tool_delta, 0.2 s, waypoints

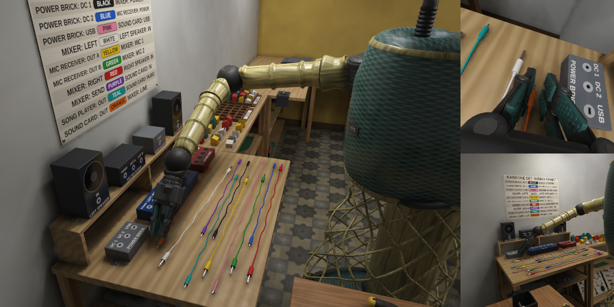R -209 708 827, -20 71 -68, -96 0 27, 17. Base. Camera 762, 1 46 89, 100 -2 0

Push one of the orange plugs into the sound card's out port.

R490500510501500499500 B500500500
